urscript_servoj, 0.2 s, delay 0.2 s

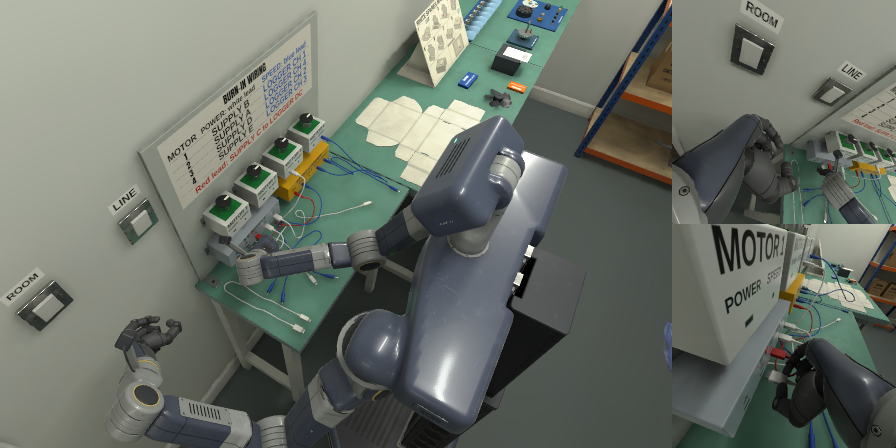R joints -31 44 -16 43 -35 -98 141, 576 -39 81, 44 -6 -89, -4 -100 5, 5, tips 18 33 106, 18 60 108, 6 46 62, -10 43 56, -22 42 51. L joints 57 46 -20 92 74 -100 41, 496 316 370, 8 -87 -48, -94 -23 26, 11, tips 17 -28 106, 17 -66 108, 7 -43 74, -10 -40 66, -21 -39 60. Torso joints 666. Base. Camera 30 464 1216, 28 -51 -81, -86 -51 2
servoj([-0.5349, 0.7647, -0.2726, 0.7552, -0.6046, -1.7048, 2.4557]) # right
rq_move(241) # right
set_thumb([0.018, 0.033, 0.106]) # right
set_index([0.018, 0.060, 0.108]) # right
set_middle([0.006, 0.046, 0.062]) # right
set_ring([-0.010, 0.043, 0.056]) # right
set_little([-0.022, 0.042, 0.051]) # right
servoj([0.9967, 0.8033, -0.3488, 1.6099, 1.2830, -1.7419, 0.7217]) # left
rq_move(226) # left
set_thumb([0.017, -0.028, 0.106]) # left
set_index([0.017, -0.066, 0.108]) # left
set_middle([0.007, -0.043, 0.074]) # left
set_ring([-0.010, -0.040, 0.066]) # left
set_little([-0.021, -0.039, 0.060]) # left
set_torso([0.666])
set_base([0.000, 0.000, 0.0000])

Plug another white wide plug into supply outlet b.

servoj([-0.5357, 0.7832, -0.2702, 0.7228, -0.6028, -1.6920, 2.4587]) # right
rq_move(255) # right
set_thumb([0.018, 0.041, 0.103]) # right
set_index([0.020, 0.051, 0.104]) # right
set_middle([0.006, 0.046, 0.063]) # right
set_little([-0.021, 0.041, 0.052]) # right
set_base([0.000, 0.000, -0.0001])
